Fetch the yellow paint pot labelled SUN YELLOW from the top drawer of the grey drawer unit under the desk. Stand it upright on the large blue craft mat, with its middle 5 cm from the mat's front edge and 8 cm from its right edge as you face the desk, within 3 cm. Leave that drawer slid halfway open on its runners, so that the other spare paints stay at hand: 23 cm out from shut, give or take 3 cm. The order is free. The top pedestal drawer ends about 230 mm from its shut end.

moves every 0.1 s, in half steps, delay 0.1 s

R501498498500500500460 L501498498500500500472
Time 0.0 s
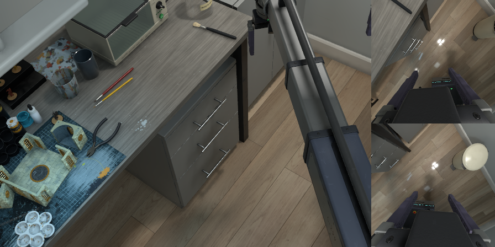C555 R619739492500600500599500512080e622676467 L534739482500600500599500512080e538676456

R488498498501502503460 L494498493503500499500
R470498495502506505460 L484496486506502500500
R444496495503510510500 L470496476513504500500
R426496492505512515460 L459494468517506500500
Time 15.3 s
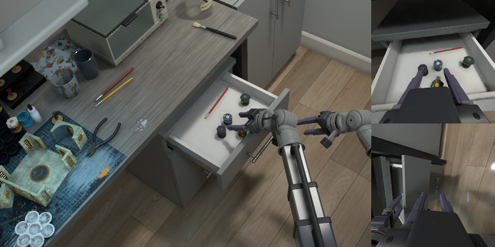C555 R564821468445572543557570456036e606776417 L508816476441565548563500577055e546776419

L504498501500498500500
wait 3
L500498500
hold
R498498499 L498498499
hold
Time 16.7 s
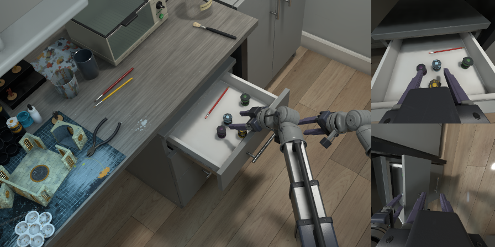C555 R564821467445572543557570456036e606776417 L509817476440565547562500578055e548776422

L503528499488500485500
L505534498485500482500
L506540496482500479500
L504540495481500476500
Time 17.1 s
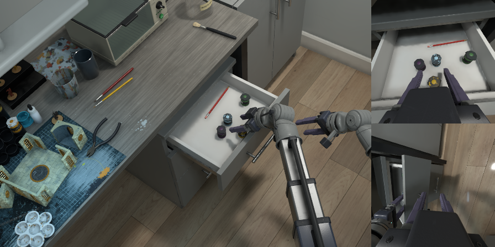C555 R564821467445572543557570456036e606776417 L510823476448574541562500578055e545776425

L506536496481500476500
L506528496484500479500
L504520495487500484500
L503514497490500488500
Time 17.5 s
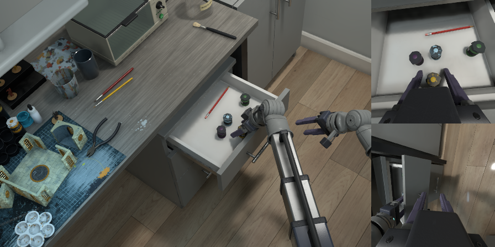C555 R564821467445572543557570456036e606776417 L511830475460586532562500578055e540776430

L503510499493498491500
L503508499493498491500
L501504498496500494500
hold
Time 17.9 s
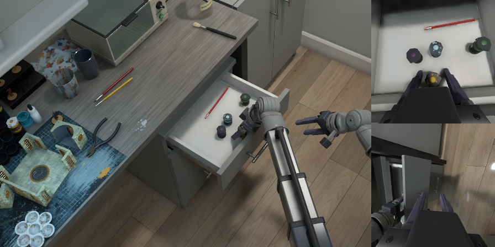C555 R564821467445572543557570456036e606776417 L511832475465590527562501579055e537776433

hold
L500498500500500500460
L500498500500500500460
L500498500500500500460
hold
L500498500500500500460
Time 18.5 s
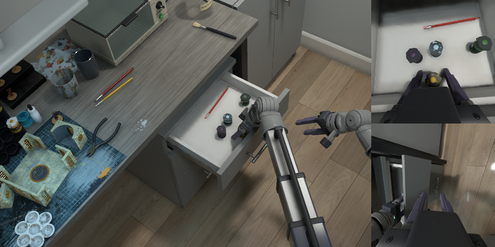C555 R564821467445572543557570456036e606776417 L511832475466590526562500579053e536776433

L500498500500500500460
L501498498500500500463
hold
L500496500
L499492502503500503500
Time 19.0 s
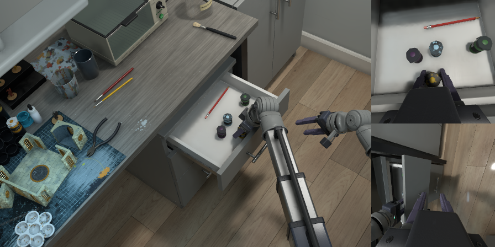C555 R564821467445572543557570456036e606776417 L511832475466590526562501579036e536776433

L497488501507500509500
L497480501510500512500
L497474501513500516500
L497470503515500518500
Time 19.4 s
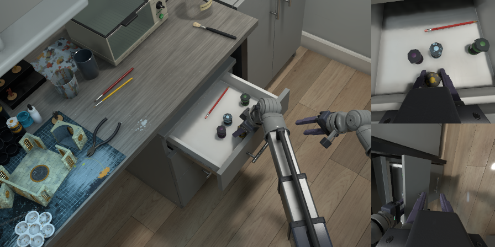C555 R564821467445572543557570456036e606776417 L511831475461587530562500579036e538776432

L497468503515500518500
L497472503512500515500
L497478501509500512500
L500486500506500507500
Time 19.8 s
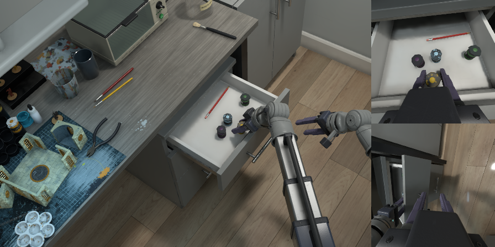C555 R564821467445572543557570456036e606776417 L510826476453580537562500579036e543776427

hold
L500496500
hold
hold
R501496498 L501496498
